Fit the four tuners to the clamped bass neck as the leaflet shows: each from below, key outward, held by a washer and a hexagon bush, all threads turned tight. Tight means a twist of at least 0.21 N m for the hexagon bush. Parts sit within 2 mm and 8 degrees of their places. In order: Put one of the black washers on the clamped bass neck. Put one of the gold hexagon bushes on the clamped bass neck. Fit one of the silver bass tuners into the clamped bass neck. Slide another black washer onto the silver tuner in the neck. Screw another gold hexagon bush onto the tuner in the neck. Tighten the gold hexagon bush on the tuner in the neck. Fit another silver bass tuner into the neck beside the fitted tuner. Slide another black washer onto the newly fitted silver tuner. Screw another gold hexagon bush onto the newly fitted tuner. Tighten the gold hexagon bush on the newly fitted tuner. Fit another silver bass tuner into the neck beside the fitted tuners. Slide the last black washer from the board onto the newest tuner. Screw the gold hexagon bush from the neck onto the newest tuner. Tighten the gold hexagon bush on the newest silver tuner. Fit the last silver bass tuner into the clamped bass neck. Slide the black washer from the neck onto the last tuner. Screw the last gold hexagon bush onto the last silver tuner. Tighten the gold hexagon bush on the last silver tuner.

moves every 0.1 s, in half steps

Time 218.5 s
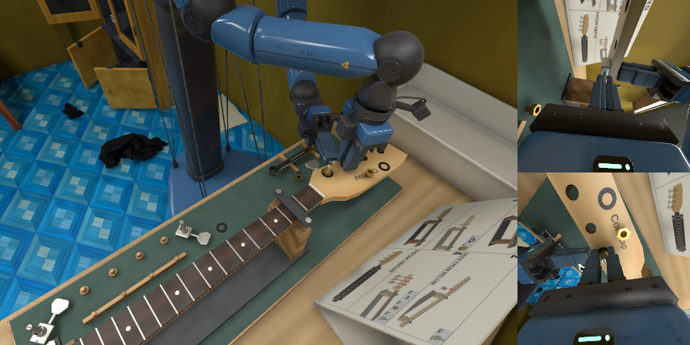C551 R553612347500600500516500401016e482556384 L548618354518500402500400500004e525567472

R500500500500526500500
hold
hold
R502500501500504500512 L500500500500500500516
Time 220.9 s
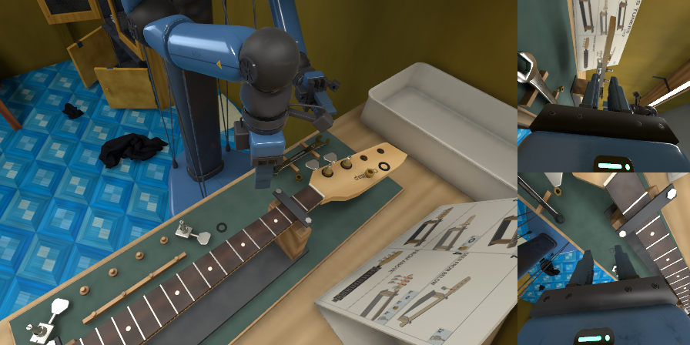C551 R508607333501600500515500401040e455565391 L551616387528500404500400500020e516563501

R405546470501492503500
R408552472500494500500
R411554471500494500500
R411554471499494502500
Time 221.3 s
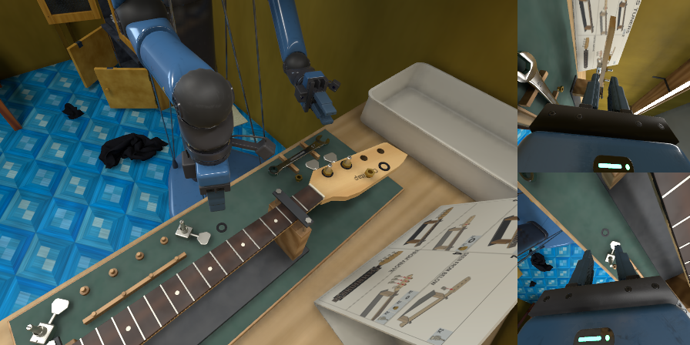C551 R487618327501600501520501402040e448566396 L551616387528500404500400500020e516563501

R417552473499494502500
R427546475499496502500
R446534480499496502500
R465522488
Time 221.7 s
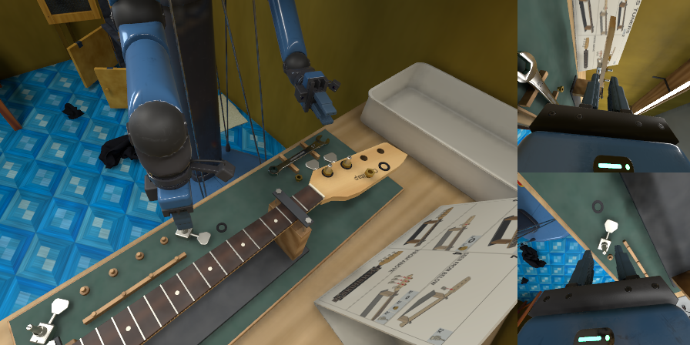C551 R471628322500600501524501403040e446567397 L551616387528500404500400500020e516563501

R484510494
R496502499
hold
hold
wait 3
